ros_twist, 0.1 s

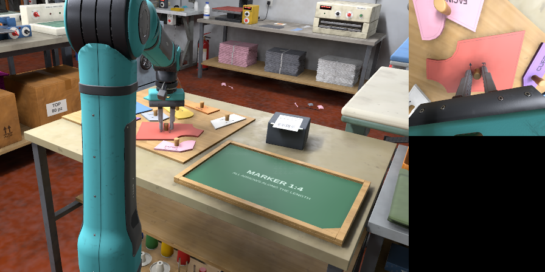R 627 152 831, 0 0 -100, -50 87 0, 24. Camera -429 -352 1322, 86 30 -41, 35 -94 5

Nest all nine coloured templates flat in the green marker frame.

twist: {linear: {x: 0.000, y: 0.001, z: -0.004}, angular: {x: 0.00, y: 0.00, z: 0.00}}
gripper: {position: 0.000}
